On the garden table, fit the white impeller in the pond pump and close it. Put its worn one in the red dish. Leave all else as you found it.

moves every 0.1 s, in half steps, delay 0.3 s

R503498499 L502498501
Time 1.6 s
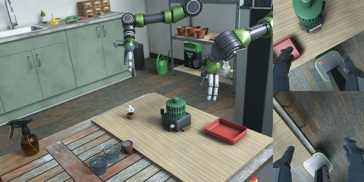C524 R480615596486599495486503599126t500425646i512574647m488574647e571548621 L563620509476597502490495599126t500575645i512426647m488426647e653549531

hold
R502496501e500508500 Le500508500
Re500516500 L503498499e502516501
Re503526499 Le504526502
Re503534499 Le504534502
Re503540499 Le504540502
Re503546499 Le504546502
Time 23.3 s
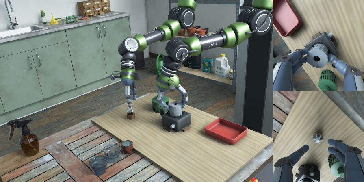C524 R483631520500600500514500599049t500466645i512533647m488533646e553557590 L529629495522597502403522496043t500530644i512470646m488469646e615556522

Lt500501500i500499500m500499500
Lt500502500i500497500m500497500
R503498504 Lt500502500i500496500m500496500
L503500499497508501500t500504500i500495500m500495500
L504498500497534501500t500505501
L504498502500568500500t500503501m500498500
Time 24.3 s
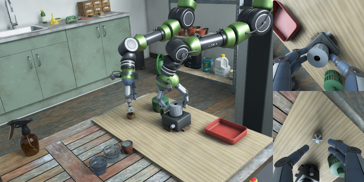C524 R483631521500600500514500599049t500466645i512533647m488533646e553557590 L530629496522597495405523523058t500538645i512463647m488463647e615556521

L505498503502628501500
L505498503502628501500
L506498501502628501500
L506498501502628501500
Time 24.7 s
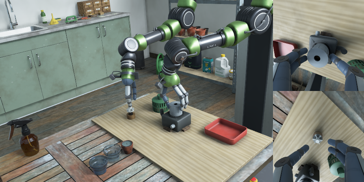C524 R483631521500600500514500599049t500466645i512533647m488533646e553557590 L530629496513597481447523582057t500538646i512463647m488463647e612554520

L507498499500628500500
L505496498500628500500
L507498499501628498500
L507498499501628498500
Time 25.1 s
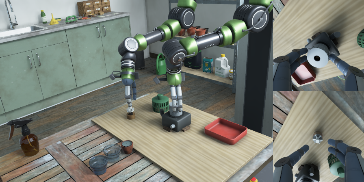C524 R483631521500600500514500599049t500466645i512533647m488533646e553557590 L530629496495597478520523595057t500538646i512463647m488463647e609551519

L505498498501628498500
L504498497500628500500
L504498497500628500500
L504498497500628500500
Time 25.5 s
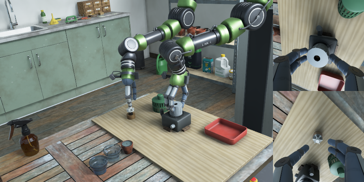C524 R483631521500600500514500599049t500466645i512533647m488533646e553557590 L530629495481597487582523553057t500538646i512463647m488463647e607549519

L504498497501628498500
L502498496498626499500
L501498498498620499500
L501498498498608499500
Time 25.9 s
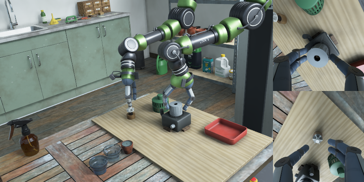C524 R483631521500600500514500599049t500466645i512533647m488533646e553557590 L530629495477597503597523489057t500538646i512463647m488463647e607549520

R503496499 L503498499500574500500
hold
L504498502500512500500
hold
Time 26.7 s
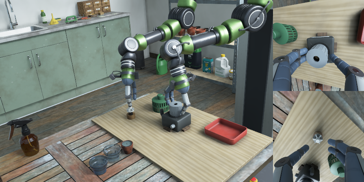C524 R483630520500600500514500599049t500466645i512533647m488533646e553557590 L530629495488597519552522417057t500538646i512463647m488463647e609552522

Lt500495500i500505500m500505500
L503498499t500495500i500505500m500505500
Lt500499500i500501500m500501500
Lt500491498i500507499m500507499
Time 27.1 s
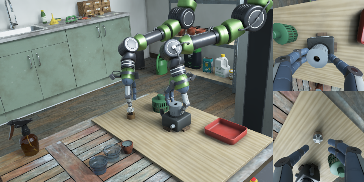C524 R483630520500600500514500599049t500466645i512533647m488533646e553557590 L530629495488597519552522417050t500534646i512467647m488467647e609552522

Lt500482495i500513497m500514497
L502498501500494500500t500477492i500518495m500519495
L503496504499462502500i500518495
L502496505499426502500t500478493i500519495m500520495
L502494505499396502500
L502494505500382500500m500519495
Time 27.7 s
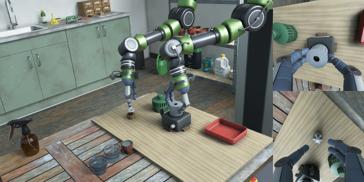C524 R483630520500600500514500599049t500466645i512533647m488533646e553557590 L530629495488598519554522419044t500530645i512469647m488469647e609552522

L502494505502374501500t500477493
L502494505502372501500
L502494505502372501500
L500494504500372500500
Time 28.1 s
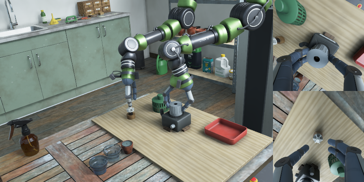C524 R483630520500600500514500599049t500466645i512533647m488533646e553557590 L531629496478597505594522474044t500531645i512470646m488470647e607549521

L500492504500370500500
L498492504502370501500
L498492504501370503500
L498492504501372503500
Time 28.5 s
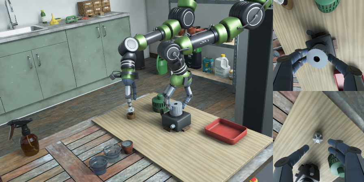C524 R483630520500600500514500599049t500466645i512533647m488533646e553557590 L530629496481597488585522547044t500531645i512470646m488469647e606548520

L496492503499372502500
L496492503501372503500
R504498502 L497492501499370502500
L498492499499370502500
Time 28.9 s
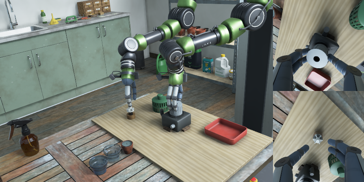C524 R483630520500600500514500599049t500466645i512533647m488533646e553557590 L530629496495597478527523594044t500531645i512470646m488469647e608550519

L498492499499372502500
L498492499499372502500
L499492497499372502500
L501492498499374502500
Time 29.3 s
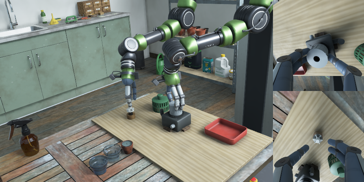C524 R483631521500600500514500599049t500466645i512533647m488533646e553557590 L529629496510597479461523589044t500531645i512470646m488469647e611552520

L501492498499380502500
L501492498499392502500
L500492500500426500500
L504496502
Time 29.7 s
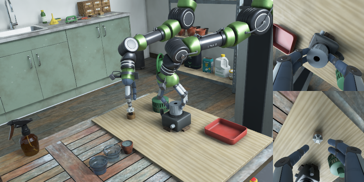C524 R483631520500600500514500599049t500466645i512533647m488533646e553557590 L529629496522597494407522528044t500531645i512470646m488469647e615556521

hold
L504500502498498499500
hold
hold
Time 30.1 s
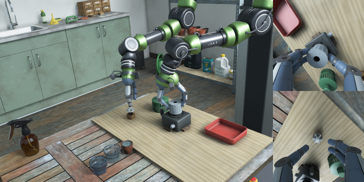C524 R483630521500600500514500599049t500466645i512533647m488533646e553557590 L529627496522598501403522496044t500531645i512470646m488469647e615556522

L504478502
L504458500
L504442500500502500500
L507438495498506504500
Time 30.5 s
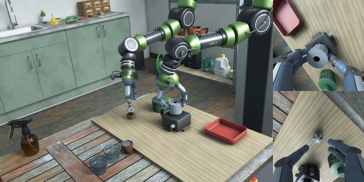C524 R483631520500600500514500599049t500466645i512533647m488533646e553557590 L529628496522597501403522496044t500531645i512470646m488469647e615556522

L518452478492522516500
L531474458482540529500
L545502440473550538500
L553518431468552539500
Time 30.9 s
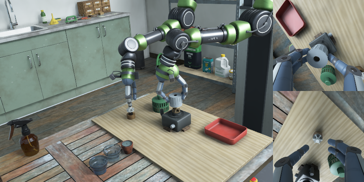C524 R483631521500600500514500599049t500466645i512533647m488533646e553557590 L529618495521598499402521498044t500531645i512470646m488469647e617557523

L556536421469556529500
L558548413475560514500
L553556408484562492500
L548560410495560470500
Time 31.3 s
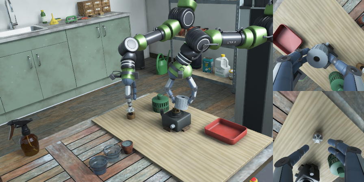C524 R483630521500600500514500599049t500466645i512533647m488533646e553557590 L536619484497598481403502526044t500531645i512470646m488469647e633565524

L538562416506556455500
L535562426513552450500
L528560443513546459500
L523554460511536472500
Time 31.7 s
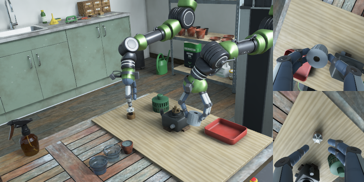C524 R483630520500600500514500599049t500466645i512533647m488533646e553557590 L546631466498597476423514562044t500531645i512470646m488469647e633564516

L517544480506522485500
L510530494
L506516501
hold
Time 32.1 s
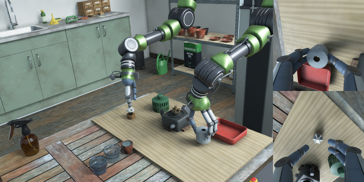C524 R483631520500600500514500599049t500466645i512533647m488533646e553557590 L550641458512597481443523579044t500531645i512470646m488469647e619552503

L504500502500500500500
hold
hold
R500516500500502500500t500504500i500495500m500496500 Lt500483496i500514497m500514497
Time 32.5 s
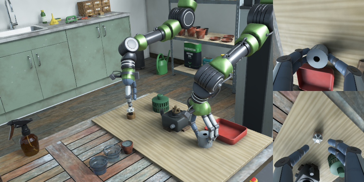C524 R483630520500600500514500599049t500466645i512533647m488533646e553557590 L551643458513597481444523580044t500531645i512470646m488469647e617550502

R499534497500504500500t500505500m500495500 Lt500494499i500505499m500505499
R499544497t500505500i500494500 Lt500501500i500499500m500499500
R500540500t500505500i500494500m500495500 Lt500502500i500498500m500498500
R502524501t500505500i500494500m500495500 Lt500503500i500497500m500497500
R502510501t500505500i500494500m500495500 L502492501t500503500i500496500m500496500
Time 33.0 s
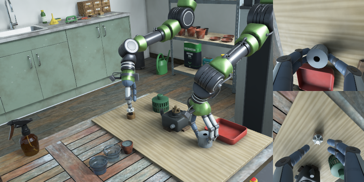C524 R483634520500600500515500599042t500470645i512529647m488529646e551556589 L551644458513597481444523580045t500532645i512469646m488469647e617550502

Rt500505500i500494500m500495500 L501472503t500508500i500492500m500492500
Rt500505500i500494500m500495500 L501450503t500507500m500494500
Rt500505500i500494500m500495500 L500426504500500504500
Rt500505500i500494500m500495500 L499412511499502511500i500498500
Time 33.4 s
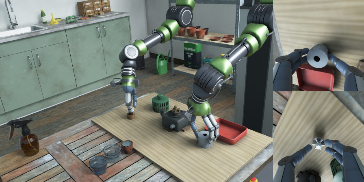C524 R483639520500600500515500599031t500475645i512523647m488524646e550554588 L551643458513597481444523580052t500535645i512466646m488465647e618550502

Rt500505500i500494500m500495500 L494414528494506528500
Rt500505500i500499499m500495500 L488422548489510546500
Rt500501500i500499499m500495500 L479438575487512554500
R504498502t500499500m500495500 L467452591491516552500
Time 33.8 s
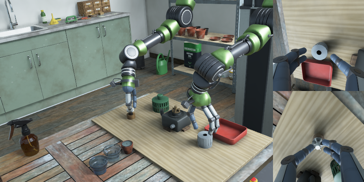C524 R483639520500600500515500599021t500480645i512517647m488519646e550554588 L550632458510598481444521580063t500541645i512460646m488461647e622555505

Rm500495500 L454472604507516522500
Rm500495500 L443488608524516490500
Rm500495500 L437502607534514466500
Rt500504499i500498499m500499499 L439514601536512458500
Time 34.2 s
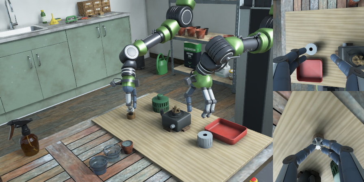C524 R483639520500600500515500599016t500482646i512518647m488514647e550554588 L546620469481595475445511583064t500541645i512460646m488461647e637566518

Rt500509497i500495498m500497498 L453516584527508467500
Rt500512495i500492497m500494496 L469514563517506482500
Rt500511496i500490497m500492497 L487510538
Rt500509497
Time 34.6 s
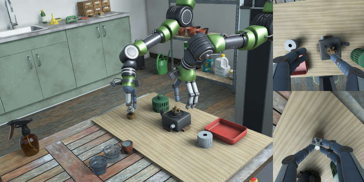C524 R483639520500600500515500599016t500481646i512517647m488511647e550554588 L535621488492599492453503588064t500541645i512460646m488461647e625560517

Rt500510497i500490497 L502500505502500501500
hold
hold
hold
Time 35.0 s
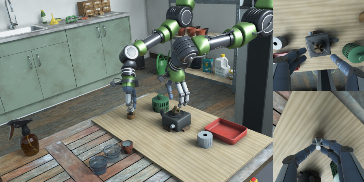C524 R483639520500600500515500599014t500483645i512517647m488512647e550555588 L531623497500600499455501590064t500541645i512460646m488461647e618556516

hold
L503516499500494500500t500495500i500505500m500505500
L504534497500490500500
L504544497i500505500m500505500
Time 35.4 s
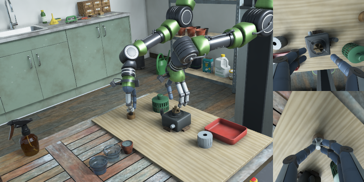C524 R483639520500600500515500599014t500484645i512518647m488512647e550554588 L531623496500600500455500589064t500541645i512460646m488461647e617556516

L503540499t500495500i500505500m500505500
L503526499t500495500i500505500m500505500
Li500505500m500505500
Lt500496500i500505500m500505500
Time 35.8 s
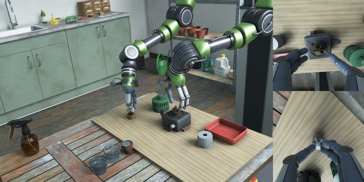C524 R483639520500600500515500599014t500484645i512518647m488512647e550555588 L531628496500600500452500588055t500537645i512464646m488465647e617556516

Lt500496500i500505500m500505500
Lt500496500i500505500m500505500
Lt500496500i500505500m500505500
Lt500496500i500505500m500505500
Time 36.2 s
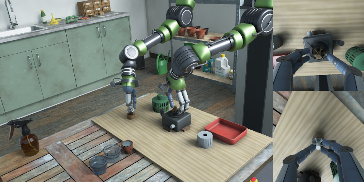C524 R483639520500600500515500599014t500484645i512518647m488512647e550555588 L531631496500600500451500587045t500532645i512469647m488470647e617555516

Lt500496500i500505500m500505500
Lt500496500i500505500m500505500
Lt500496500i500505500m500505500
Lt500496500i500505500m500505500
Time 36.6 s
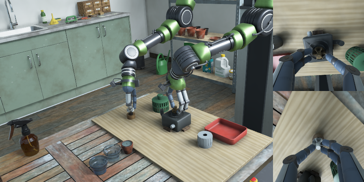C524 R483639520500600500515500599014t500484645i512518647m488512647e550555588 L531631496500600500451500587034t500527645i512476647m488476647e617555516

Lt500496500i500505500m500505500
Lt500496500i500505500m500505500
Lt500496500i500505500m500505500
Lt500496500i500505500m500505500
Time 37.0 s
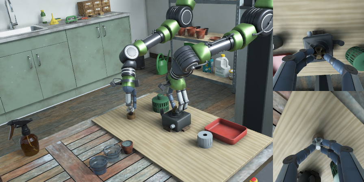C524 R483639520500600500515500599014t500484645i512518647m488512647e550555588 L531631496500600500451500587023t500522645i512481647m488482647e617555516

Lt500501500i500500499m500505500
Li500500499m500505500
L504496502m500505500
L504478502m500503500
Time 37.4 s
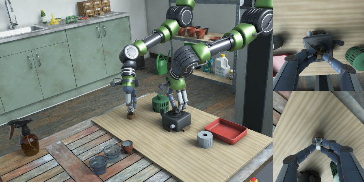C524 R483639520500600500515500599014t500484645i512518647m488512647e550555588 L531631496500600500451500587016t500519645i512484647m488487647e617555516

L502458501t500495499i500503499m500503498
L502442501t500491497i500506498m500505497
L504436502t500489496i500509497m500507496
L507436499498498504500t500492497i500507498
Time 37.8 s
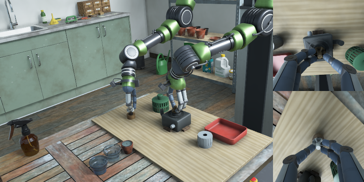C524 R483639520500600500515500599014t500484645i512518647m488512647e550555588 L531630496500600500452500587017t500521645i512484646m488490647e617556516

L510446498497498505500t500501503i500501502m500501502
L508466498t500503504i500500503
Lt500502503i500500502
Lt500497501i500504501
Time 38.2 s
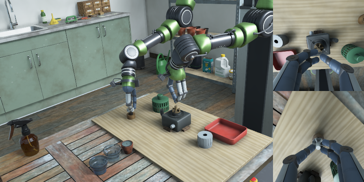C524 R483639520500600500515500599014t500484645i512518647m488512647e550555588 L532619496499600499451500587000t500510642i512492644m488497643e620558517

Lt500495500i500505500
L502502501t500504500i500493500m500489500
L501510503501496498500t500514500i500483500m500481500
L500520504501492498500t500515500i500482500m500481500
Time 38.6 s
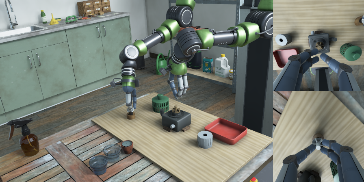C524 R483639520500600500515500599014t500484645i512518647m488512647e550554588 L532616496498600499451500587001t500512646i512492647m488496647e621558517

L498532504502490496500
L498540504502490496500
L499540502
L502540501t500501500
